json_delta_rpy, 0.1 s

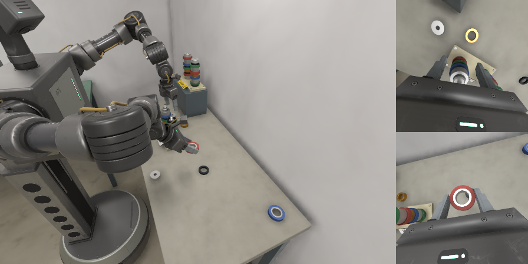R 566 -185 158, 69 16 -71, 22 -98 0, 57. L 527 164 150, 10 5 -99, 46 -89 0, 68. Base. Camera 457 -729 667, 19 76 -62, 97 -23 1

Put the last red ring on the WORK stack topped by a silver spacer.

{"right": {"position": {"x": -6.1, "y": 23.2, "z": 7.4}, "rotation": {"roll": 0.1, "pitch": 0.0, "yaw": 1.4}, "grip": 0.43}, "left": {"position": {"x": -0.3, "y": 7.4, "z": -4.8}, "rotation": {"roll": -0.3, "pitch": 0.7, "yaw": 7.2}}}
